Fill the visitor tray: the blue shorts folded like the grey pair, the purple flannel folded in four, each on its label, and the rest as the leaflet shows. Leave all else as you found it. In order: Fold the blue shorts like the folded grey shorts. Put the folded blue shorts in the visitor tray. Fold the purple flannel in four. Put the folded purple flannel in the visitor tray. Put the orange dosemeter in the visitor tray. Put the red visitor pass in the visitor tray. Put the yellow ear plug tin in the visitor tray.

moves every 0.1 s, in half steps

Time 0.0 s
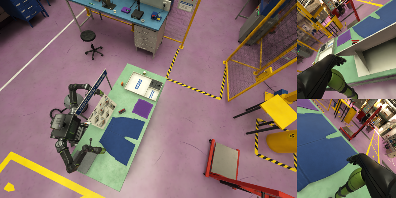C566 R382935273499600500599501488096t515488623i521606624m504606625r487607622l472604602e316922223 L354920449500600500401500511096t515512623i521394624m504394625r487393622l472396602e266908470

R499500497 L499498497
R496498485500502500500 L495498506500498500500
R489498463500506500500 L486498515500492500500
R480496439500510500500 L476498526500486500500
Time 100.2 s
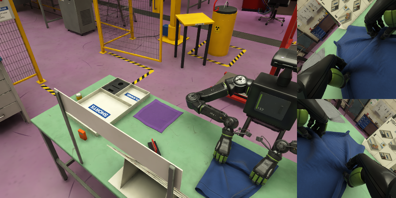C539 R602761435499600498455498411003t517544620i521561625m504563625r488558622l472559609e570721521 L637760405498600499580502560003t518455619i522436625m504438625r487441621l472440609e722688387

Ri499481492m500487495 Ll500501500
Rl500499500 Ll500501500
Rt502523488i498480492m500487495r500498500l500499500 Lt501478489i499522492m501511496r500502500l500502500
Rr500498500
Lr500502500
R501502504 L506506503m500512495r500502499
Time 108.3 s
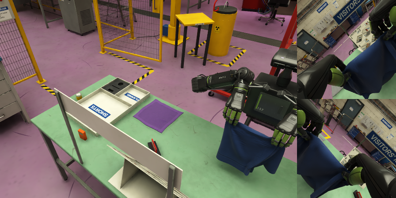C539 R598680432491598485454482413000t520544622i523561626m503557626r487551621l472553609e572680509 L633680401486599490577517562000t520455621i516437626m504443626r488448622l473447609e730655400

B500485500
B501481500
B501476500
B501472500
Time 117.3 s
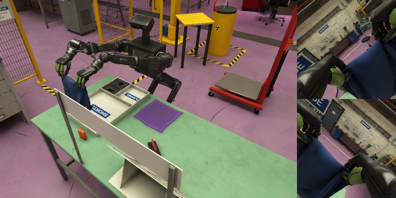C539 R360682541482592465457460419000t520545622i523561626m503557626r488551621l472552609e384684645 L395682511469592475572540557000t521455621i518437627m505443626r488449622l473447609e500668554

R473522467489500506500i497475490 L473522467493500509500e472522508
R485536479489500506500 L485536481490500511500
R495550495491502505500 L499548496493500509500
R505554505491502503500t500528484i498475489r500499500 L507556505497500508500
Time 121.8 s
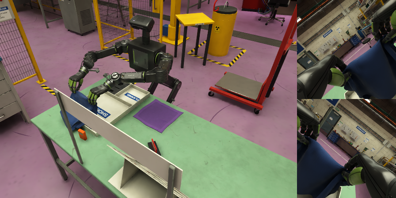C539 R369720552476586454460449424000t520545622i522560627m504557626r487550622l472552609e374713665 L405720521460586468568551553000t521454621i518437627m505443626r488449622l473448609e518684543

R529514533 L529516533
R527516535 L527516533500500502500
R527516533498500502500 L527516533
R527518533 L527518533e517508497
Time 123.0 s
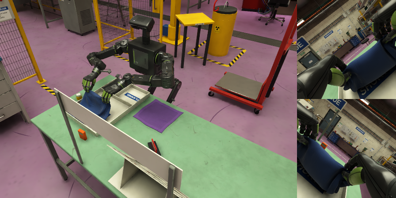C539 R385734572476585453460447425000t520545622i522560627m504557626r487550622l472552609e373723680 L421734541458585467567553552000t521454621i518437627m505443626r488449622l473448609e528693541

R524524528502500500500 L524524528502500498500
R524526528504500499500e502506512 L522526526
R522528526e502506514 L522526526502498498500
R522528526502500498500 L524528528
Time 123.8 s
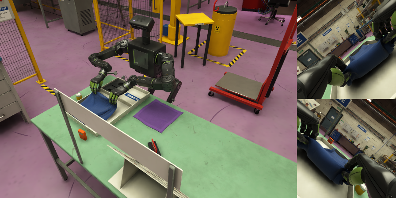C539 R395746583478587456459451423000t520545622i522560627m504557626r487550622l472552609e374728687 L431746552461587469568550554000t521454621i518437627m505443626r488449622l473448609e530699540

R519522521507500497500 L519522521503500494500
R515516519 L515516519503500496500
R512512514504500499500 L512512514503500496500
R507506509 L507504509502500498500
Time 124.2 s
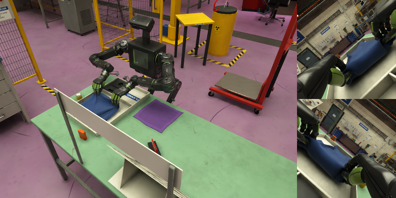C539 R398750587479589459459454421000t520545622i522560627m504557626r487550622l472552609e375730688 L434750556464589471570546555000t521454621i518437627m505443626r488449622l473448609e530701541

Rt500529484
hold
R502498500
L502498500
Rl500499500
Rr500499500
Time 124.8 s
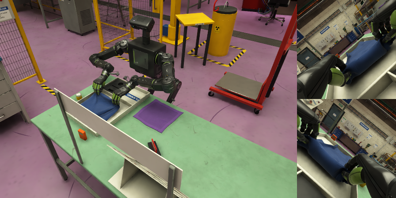C539 R398750587479589460459455421000t520545622i522561627m504557627r487550622l472551609e375730688 L434750557464589472570546555000t521454621i518437627m505443626r488449622l473448609e530701541

R504502503 L504502503
R505506507 L505506507502500498500
R509510509502500498500 L507508509503500496500
R509512509505500497500 L508510511503500496500
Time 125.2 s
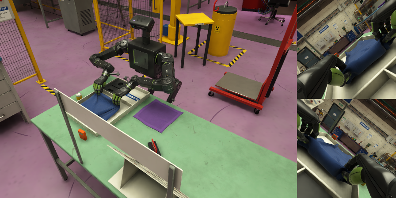C539 R399752588480590461458456421000t520545622i522561627m504557627r487550622l472551609e375731689 L435752558466590473571544556000t521455621i518437627m505443626r488449622l473448609e530702541

R511512510505500497500 L510512512503500496500
R510512512504500499500 L511514510503500496500e498498500
R510512512504500499500 L511514510503500496500
R508512511504502499500 L509510509503500496500
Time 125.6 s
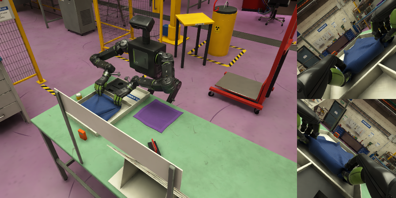C539 R401755591481591463458459419000t520545622i522561627m504557627r487550622l472551609e375731690 L437756560468591475572541556000t521455621i518437627m505443626r488449622l473448609e530702541

R507512509504502499500 L509510509503500496500t499474485
R505508505 L505506507
R504504503
hold
Lm500512494
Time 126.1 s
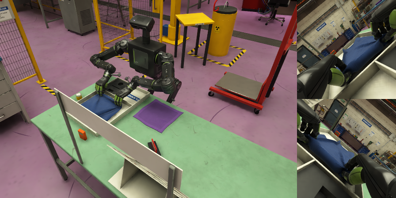C539 R402757591481592465457460419000t520545622i522561627m504557627r487550622l472551609e376732690 L438757561469592475572540557000t521455621i518437627m504443626r488449622l473448609e529703541

hold
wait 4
R502500502502498498500t500527485i498476490m501488494r500500499l500501500 L504498503502500498500t499476487i502525490m501511495r500499500l500499500
R502500502507498497500t498511494i498489495m500498497r499509501l498509502 L504498503505500495500t497491496i502513495m501501498r499490501l498491502
R502498500507500497500t496484502i501508499m500512499r499524501l499523502 Lt494517503i501494499m500487500r499477501l498481502
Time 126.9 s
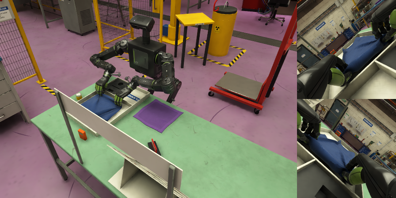C539 R402757592483593467457462418000t519545622i517561626m504557626r487552622l472553609e376732690 L438757561471593477573537557001t524455621i523437627m504442626r487447622l472445610e530702541

R500496500505500497500t496470503i502519500m500519500r499527501l500526500 L500496500503500496500t491531503i498483498m500483499r500474500l500475500
R500494500504500499500t496467502i503520499m500516499r501518499l501519499 L500494500503500496500t492533503i500481499m500484500r501483499l501483499
R500492500504500499500i501514499m500514499r502509498l501510499 L500492502503500496500t496526501m500486500r501490499l501491499
R502492500504500499500t499486499i501504499m500507499r501505499l501506499 L502494502503500496500t498517499i500496500m500492500l501494499
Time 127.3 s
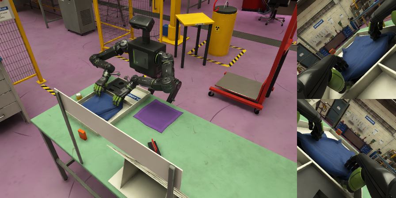C539 R402756591484594470457466417047t515516624i521580625m504576625r487578622l471579610e375731688 L438756561473594479574534558049t514485625i521419625m504423625r488422622l472422610e529701541

R504490503502500498500t499491499m500504500 L504492503503500496500t499511498m500496500
R504486503505500497500e493486491 L504486503505500495500
R502480500507500495500t500496500e492480485 L502482502505500493500t500505499
R500474500509500495500 L500474500505500493500t501503500
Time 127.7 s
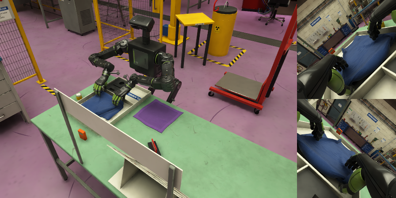C539 R402754592487596474456471415058t514508623i521581625m504580625r487581622l472583609e374728686 L438754561477596482575529559059t513493623i521419625m504419625r488419622l472418609e529698541

R498468498509500497500t501503501 L498468498505500493500t501501500
R497462495509500495500t501505501 L499462496505500491500t501494501
R497454493511500494500 L497454495507500491500t501493501
R499446496513500494500t500503500 L495446495510500489500t501493501e497454506
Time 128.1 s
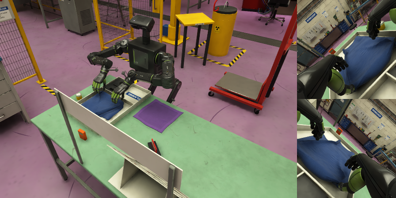C539 R402747591490598481455479413054t515512624i521580625m504580625r487581622l472583609e373723681 L438746560483598487577521560056t515490624i521419625m504419625r488419622l472418609e529692541

R499442496511500494500 L497442495508500489500e499450506
R498444498511500496500 L496444497507500491500
R498450498509500495500 L496450497505500493500
R498460498507500497500 L498460498503500494500
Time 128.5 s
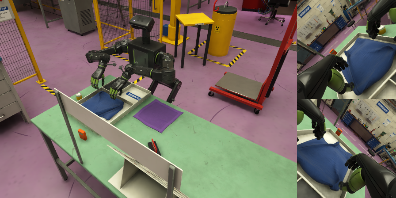C539 R401735590494599489454487412053t515513624i521580625m504580625r487581622l472583609e372716675 L437735560490599493578512561053t515487624i521419625m504419625r488419622l472418609e529683542

R498472498504500499500 L498472500503500496500
R500484500 L500484500
hold
L502498500500500500500
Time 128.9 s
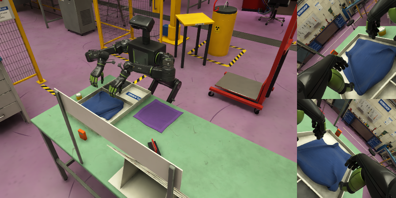C539 R401732590495599491454490412053t515513624i521580625m504580625r487581622l472583609e372714673 L437731559492599494578510561053t515487624i521419625m504419625r488419622l472418609e529681543

hold
hold
B499505500
B496513500
B493523500
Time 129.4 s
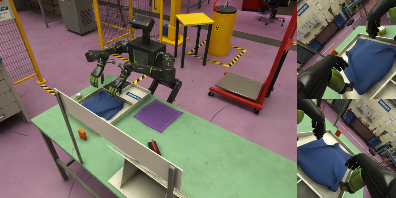C539 R402732589495599491454490412053t515513624i521580625m504580625r487581622l472583609e374714673 L438732559493600494578510561053t515487624i521419625m504419625r488419622l472418609e531681542

B490532500
B487541500
B485548500
B484554500
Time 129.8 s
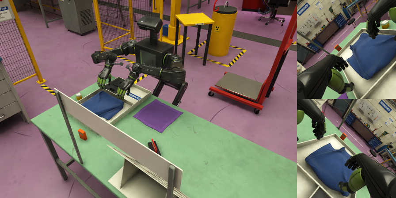C539 R419732582495599491454489412053t515513624i521580625m504580625r487581622l472583609e390714665 L455732552492600494578510561053t515487624i521419625m504419625r488419622l472418609e547681535

B482559500
B481563500
B480566500
B480566500
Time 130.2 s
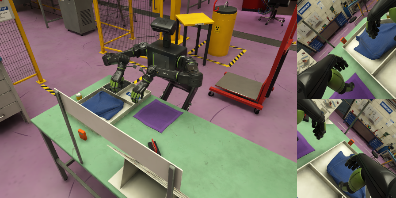C539 R445732572495599491454489412053t515513624i521580625m504580625r487581622l472583609e415714655 L480732541492600494578510561053t515487624i521419625m504419625r488419622l472418609e573681524

B480566499
B480564499
L500498502 B481561500
B483556500
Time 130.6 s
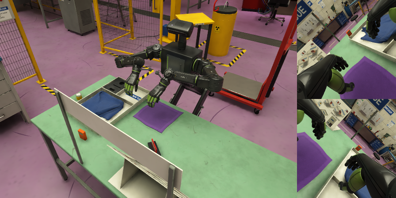C539 R472732560495599491454489412053t515513624i521580625m504580625r487581622l472583609e442714644 L507732530492599494578510561053t515487624i521419625m504419625r488419622l472418609e599681513

R497498504500500498500 B485551500
B487544500
B489536500
B491528500
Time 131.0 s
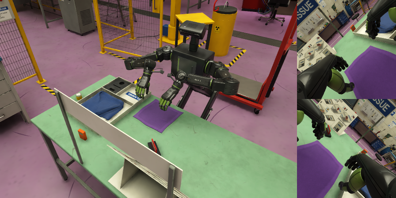C539 R491732552495600491454490412053t515513624i521580625m504580625r487581622l472583609e461714636 L526732522492599494578510561053t515487624i521419625m504419625r488419622l472418609e618681505

B494518500
R497500504 B497509500
hold
hold
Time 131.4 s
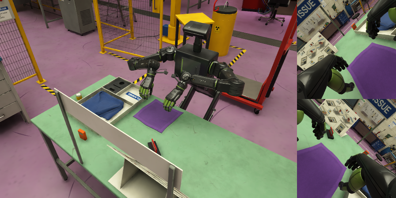C539 R495732551496600491454490412053t515513624i521580625m504580625r487581622l472583609e466714635 L531732520492599494578510561053t515487624i521419625m504419625r488419622l472418609e622681503

hold
R504496501
hold
hold
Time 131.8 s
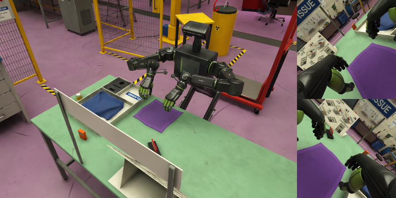C539 R495732551496600491454490412053t515513624i521580625m504580625r487581622l472583609e466714634 L531732520492599494578510561053t515487624i521419625m504419625r488419622l472418609e623681503

hold
hold
R502512502 L502512502
R502526502502500498500 L502526500500500498500
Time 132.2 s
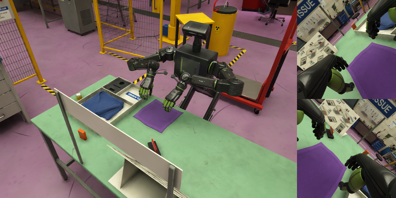C539 R495734551496600491454490412053t515513624i521580625m504580625r487581622l472583609e466714634 L531734520492600494578510561053t515487624i521419625m504419625r488419622l472418609e623682503

R502540502504500499500 L502540500503500496500
R500548502504500499500 L500546500503500496500
R500552502502500498500 L500550500503500496500
R502552502504500499500 L500552500503500496500
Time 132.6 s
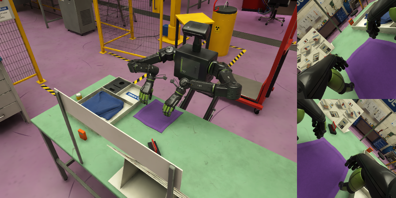C539 R495744551497600494454494412053t515513624i521580625m504580625r487581622l472583609e467719637 L531744520495600496579506561053t515487624i521419625m504419625r488419622l472418609e621687502

R502550502504500499500 L502550502503500496500e490520498
R502550502502500498500 L502550502503500496500
R499548504502500498500 L500546500
R500542502502500498500 L500542500502500498500
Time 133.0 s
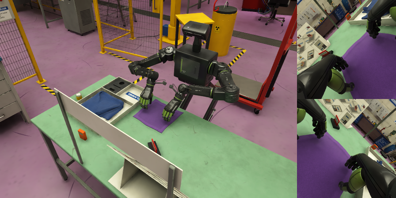C539 R495755551498600497454496411053t515513624i521580625m504580625r487581622l472583609e468725639 L531755520498600498579503562053t515487624i521419625m504419625r488419622l472418609e619692502

R500534502502500498500 L500532500502498498500
R502524502502500498500 L502524500
R502512502 L502512502
hold
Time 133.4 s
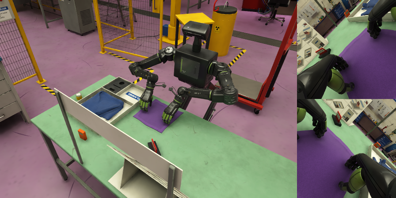C539 R495760552499600498454498411053t515513624i521580625m504580625r487581622l472583609e469727640 L531759520498600499578502562052t515487624i521419625m504419625r488419622l472418609e618695502

hold
L502498500
hold
R500500500 L502502500
R500504500 L502506500
R502508500 L502508500
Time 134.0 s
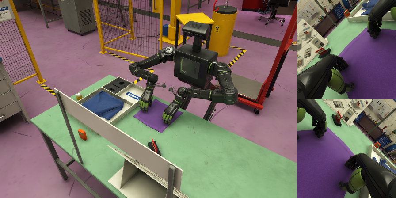C539 R495761552499600498454498411053t515513624i521580625m504580625r487581622l472583609e469727640 L531760520498600499578502562052t515487624i521419625m504419625r488419622l472418609e618696502

R502510500 L502510500
R502510500
hold
Rt500501501
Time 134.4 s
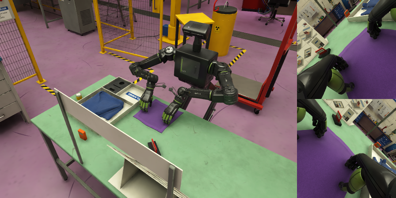C539 R495761551499600498454498411053t515513624i521580625m504580625r487581622l472583609e469728640 L531760520498600499578502562052t515487624i521419625m504420625r488419622l472418609e618696502

Rm500500501 Li499501500
Rt501501501
R500510502i500500501 Lt499500500
Rt501501500
hold
Rt501505500i500494500m500494500r500495500l500495500 Lt500495500i500505500m500505500r500505500l500504500
R500510502502500500500t500505500 L502510500500500498500
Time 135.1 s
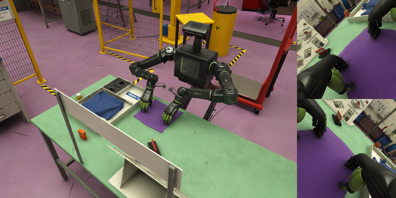C539 R495761552500600498454498411050t515513624i521578626m504578626r487579622l472580609e469728640 L531760520498600499578502562050t515486624i520422625m504422625r488422622l472420609e618696502

Rr500495500l500495500 Lm500505500r500505500l500504500
R500510500502500500500t500505500i500493500m500494500r500495500l500495500 Li500505500m500505500r500505500l500504500
Ri500493500m500494500r500495500l500495500 Lt500496500m500505500r500505500l500504500
Rt500505500i500493500m500494500r500494500l500495500 Lt500495500i500505500m500505500r500505500l500504500
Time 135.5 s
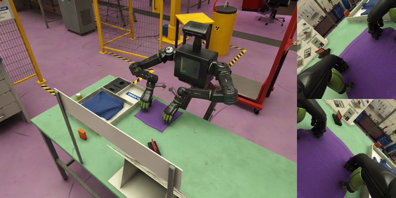C539 R495761551500600499454499411041t515515625i521571626m504571626r487572622l472574609e469728639 L530760520498600499578502562043t514484624i521426625m504427625r488428622l472425609e618696502

Rt500505500i500492500m500494500r500494500l500495500 Lt501500500i500505500m500504500r500505500l500504500
Rt500506500i500492500m500494500r500494500l500495500 Li500505500m500504500r500506500l500504500
Rt501506500i500492499m500494500r500494500l500495500 Li500505500m500504500r500506500l500505500
Rt501506500i500491499m500494500r500494500l500495500 Li500505500m500504500r500506500l500505500
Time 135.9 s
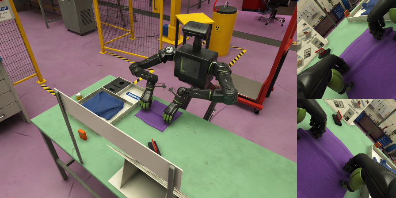C539 R495761551499600499454499411030t515519625i521564626m504564626r487565622l472568609e469728639 L530760520498600499578502562039t514485624i521430626m504432625r488435622l472430609e618696502

Rt501507500i500492499m500494500r500494500l500495500 Li500506500m500504500r500506500l500505500
Rt500507500i500493500m500494500r500494500l501495500 Li500506500m500504501r500506500l500505500
Rt500507500i500493500m500494500r500494500l501495500 Li500506499m500504500r500506500l500505500
Rt500508500i499493500m500494500r500494500l500495500 Li500507499m500505500r500506500l500506500
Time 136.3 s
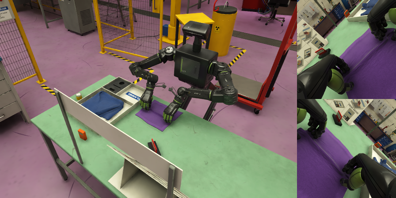C539 R495761551500600499454499411019t514524625i522557627m504557626r487557622l473561609e469728639 L530760520498600499578502562034t514485624i521436625m504436625r488442622l472436609e618696502

Rt501508500i499492499m500494500r500494500l500495500 Li500506500m500505500r500506500l500506500
Rt501509499i500491498m500494499r500494500l500495500 Lm500504500r500506500l500506500
Rt501509499i500492498m500493499r500494499l500495500 Li499505500m500504500r500506500l500506500
Rt501504499m500493499r500494499l500495500 Li499506499m500505500r500506499l501506500
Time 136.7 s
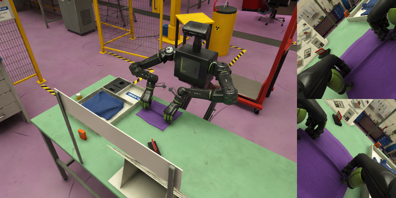C539 R495761551500600499454499411009t514528625i522551626m504552626r487550622l472555609e469728639 L530760520498600499578502562029t514485624i521441626m504441625r488450622l472444610e618696502

Rt501505499i499497499m500496499l500494500 Li500507499l501506500
Rt502517495i499491496m500496497l500494500 Lm500505500l500506500
Rt504531489i498484493m500493495 Li500505500m500504500r500501500
Rt506542481i497478489m501489494 L504510501500500498500i499505500m500504500
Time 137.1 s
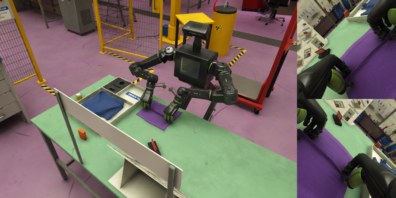C539 R495761551500600499454499411004t514531624i520549625m504551625r487548622l472549609e469728639 L530760520498600499578502562023t514484624i521446626m504447625r488453621l472451610e618696502

Rm501489494 Li499505499m500504500
Li500506498m500505500
Rt505539481m500488494 Lm500504500
Ri497478489m500487494 Lt501489500i500502500m499500500
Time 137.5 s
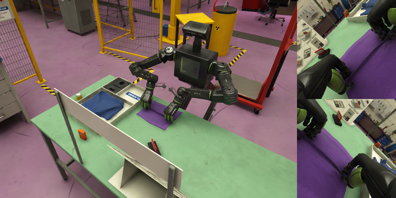C539 R495761551500600499454499411003t515532624i521549625m507551626r487548622l472548609e469728639 L530760520499600499579502562017t515484624i521452624m504452625r488453621l472451610e618696502

Rt505539481 Lt502474495i499507497m500502498
Lt504461489i498514493m501506496
Rt505540481 Lt504460484i498519490m501510495
Lt504467486m501510496
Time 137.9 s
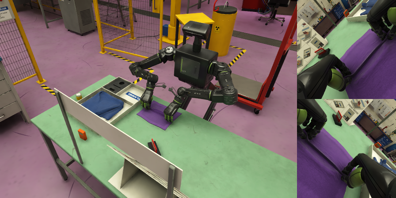C539 R495761551499600499454499411003t515532624i521549625m506551626r487548622l472548609e469728639 L530760520499600499579502562001t515469623i521453624m505453624r488453621l472451610e618696502

Lt504467486i498519490m500510496
R499510504m499487493 L504506499t504466485i498520489m501511495
R501502504 L506498499t505465485
R501490504m500486493 L506488501m501510495
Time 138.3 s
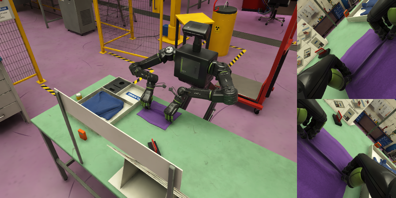C539 R495760551500600499454499411002t515533624i521549625m501551626r487548622l472548609e469727639 L531760520499600499579502562000t515468623i521452625m505453625r488453621l472451610e618696502

R503476505 L504474501
R503464505t505540480 L504462501t504465484i497521489
R503458505 L504458503
R502458502498500500500 L502458502
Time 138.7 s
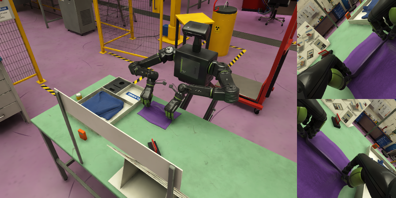C539 R496753552500600499454499411002t516533624i522549625m509551626r487547621l472548609e468725638 L531753520499600499578501562000t515467624i521452625m503454625r488453621l472451610e619693502

R500458500498500502500 L500460500
R500458500498500502500 L498460498500500502500e504474503
R498460498498500502500 L497460495
R495460495496500501500 L497460495497502504500
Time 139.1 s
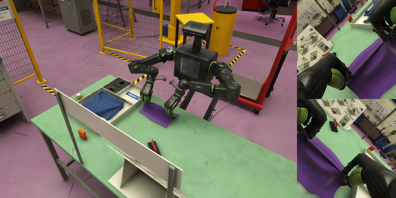C539 R495745551499600497453497412002t516534624i522549625m509551626r487547621l472548609e467721636 L530744519498600499578503562000t515467624i521452625m503454625r488453621l472451610e620688502

R493462493496500501500 L495460493
R493462491 L493462491497500504500
R492462489497500504500 L492462489497500504500
R490464488495500503500 L490464486495500503500
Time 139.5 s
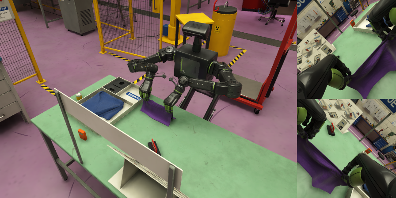C539 R493737549497600495453494412002t516534624i522550625m509551627r487547621l472548609e467718634 L528736517495600497579506562000t515467624i521452625m503454625r488453621l472451610e621685502

R488466486493500503500 L488466484495500505500
R486468484491500503500 L486468484495500507500
R483470481491500505500 L485472481495500507500
R483474481493500505500 L483476479495500507500
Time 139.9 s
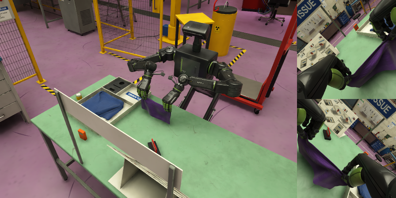C539 R489731545494599490454488412002t516534624i522550625m509551627r487547621l472548609e467716632 L525730513491599493578512561000t515467624i522452625m503454625r488453621l472451610e621683503

R483478481493500503500 L483480479495500505500
R485482481493500503500e499490496 L483482481495500505500e493490503
R486486484495500503500e498490498 L486486486
R490490488 L492488489497500504500
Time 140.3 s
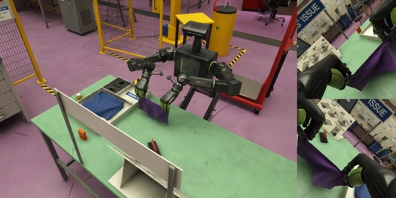C539 R486728540493599486454484413002t516534624i522550626m509552627r487547621l472548609e467713631 L521727509488599490578516561000t515467624i522451625m503454625r488453621l472451610e620681503

R497494495498500502500 L497494493
hold
R502498502
hold
